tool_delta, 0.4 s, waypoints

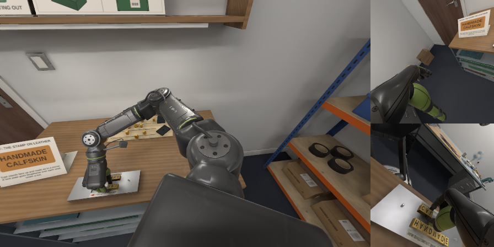R -325 553 208, -5 100 -1, 13 -1 -99, 6, tips 15 31 124, 16 59 126, 6 45 62, -10 42 56, -22 42 51. L -429 211 -302, 0 100 0, 94 0 -34, 96, tips 15 12 123, 21 -106 124, 4 -106 125, -13 -107 122, -28 -104 102. Base. Head -70 42. Camera 595, 0 67 74, 100 0 0

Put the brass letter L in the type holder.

R500502501500500500502t500498500i500502500m500500500r500500501l500500500 L500500500 B500500500
